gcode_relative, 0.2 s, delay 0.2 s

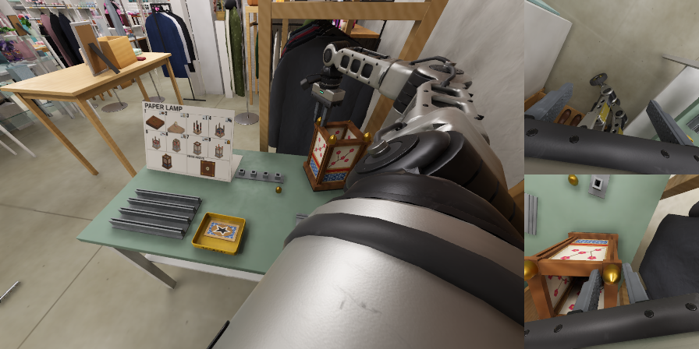R 317 -670 253, 0 0 -100, 88 -47 0, 33. L 240 400 331, 0 0 -100, 79 -62 0, 110. Base. Head -50 45. Camera 92 -62 574, 46 -54 -71, -77 -64 0

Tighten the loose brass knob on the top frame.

T1 G91 G1 X0.0 Y0.0 Z0.0 A0.0 B0.0 C0.0 S0.0
